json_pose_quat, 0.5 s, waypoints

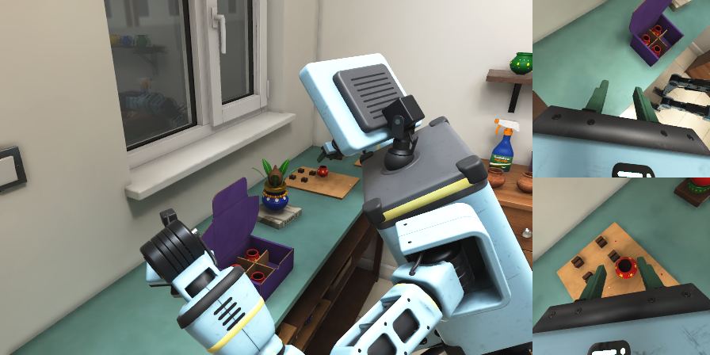R 340 -786 107, 44 -51 -74, -76 -65 0, 56. L 550 340 262, 19 -62 -76, -96 -29 0, 44. Base. Camera 282 919 752, 18 -90 -40, -98 -19 0
{"right": {"position": [0.340, -0.786, 0.107], "rotation": [0.149, 0.846, -0.392, 0.328], "gripper": 0.056}, "left": {"position": [0.550, 0.340, 0.262], "rotation": [0.203, 0.754, -0.559, 0.278], "gripper": 0.044}, "base": [0.000, 0.000, 0.000]}

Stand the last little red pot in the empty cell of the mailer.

{"right": {"position": [0.348, -0.801, 0.066], "rotation": [0.150, 0.846, -0.392, 0.329]}}
